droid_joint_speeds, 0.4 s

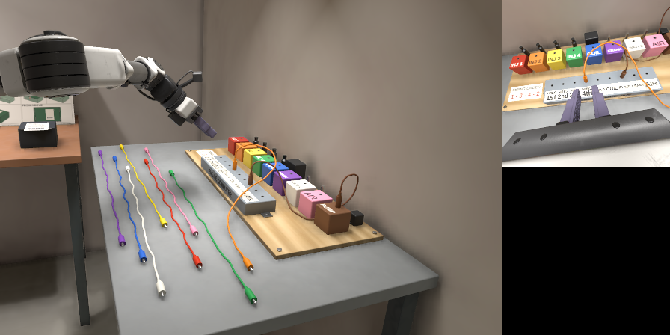R joints 34 103 -92 121 -125 65 72, 764 246 168, 67 28 -69, 43 -90 6, 22. Torso joints 624. Base. Camera 839 -816 443, 4 94 -33, 100 -2 6

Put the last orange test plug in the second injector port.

[0.27, 0.11, 0.25, -0.18, 0.81, 0.13, -1.24, 0.80, 0.003, 0.000, 0.000, 0.000]
